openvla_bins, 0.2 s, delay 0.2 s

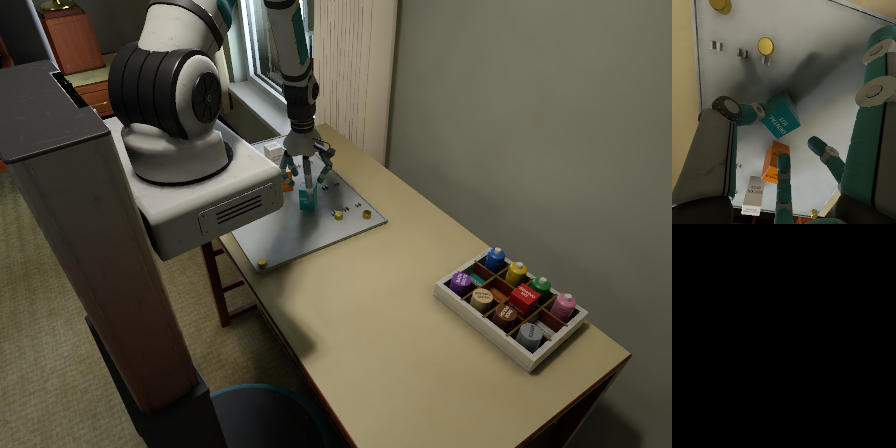R -84 -127 1228, 0 77 64, -99 -9 11, 64, tips 0 -40 147, 112 -37 129, 24 32 147, -23 32 147, -112 -36 130. Base. Camera 799, 0 -77 -64

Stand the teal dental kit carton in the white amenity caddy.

128 128 128 128 128 128 104 128 128 128 128 128 128 128 128 128 128 128 128 128 128 128 128 128 128
